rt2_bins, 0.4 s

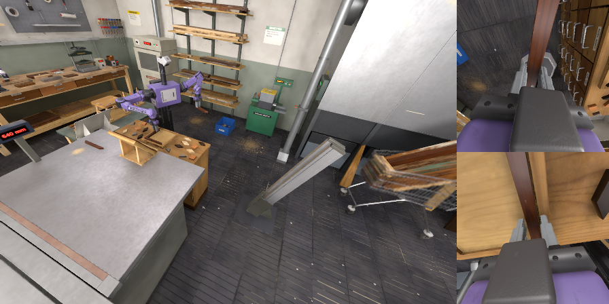R 384 -351 54, 0 0 -100, -94 -35 0, 30. L 502 158 251, 0 0 -100, 0 -100 0, 24. Base. Camera 2006 -979 1115, -49 59 -64, 71 69 10

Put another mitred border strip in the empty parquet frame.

0 121 74 137 146 134 53 121 128 128 128 128 128 128 217 128 128 128
